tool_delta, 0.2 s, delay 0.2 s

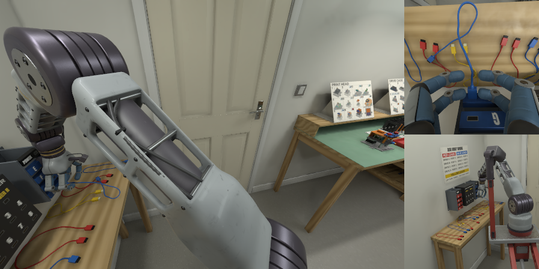R -513 450 380, -10 99 -1, 24 1 -97, 22, tips 18 -19 131, 18 19 130, -18 18 131, -18 -18 131. Base. Camera 1414, 0 51 86, 100 0 0

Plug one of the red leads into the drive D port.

R499501498500500500498t500501500i500499500m500500500r500501500 B500500500
